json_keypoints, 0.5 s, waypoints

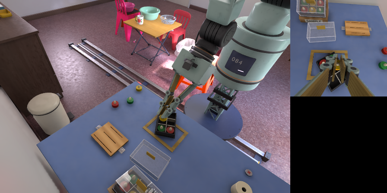R 703 -89 91, 55 -7 -83, -13 -99 0, 9. Camera 1066 104 588, -54 -44 -72, -68 73 6
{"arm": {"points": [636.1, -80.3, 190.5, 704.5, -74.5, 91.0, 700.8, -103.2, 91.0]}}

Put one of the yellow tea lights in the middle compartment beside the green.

{"arm": {"points": [637.4, -78.7, 164.8, 705.1, -74.1, 64.8, 701.4, -102.6, 65.1]}}
